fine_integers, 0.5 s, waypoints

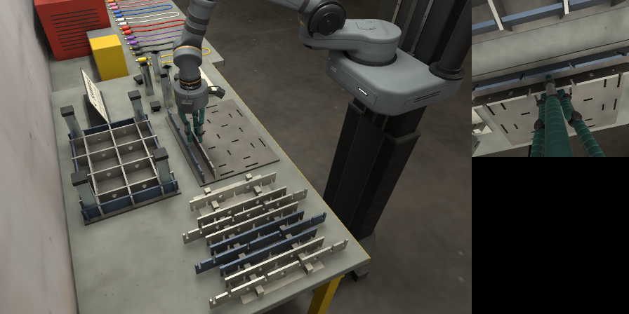R 560 -160 36, 1 0 -100, 50 -87 0, 24. Base. Camera 806 684 783, -30 -65 -70, -91 42 0
56034,-16047,3629,30350,8079,155,2350,0,0,0

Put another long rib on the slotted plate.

55981,-15910,5915,30361,8006,196,2437,2,-1,0
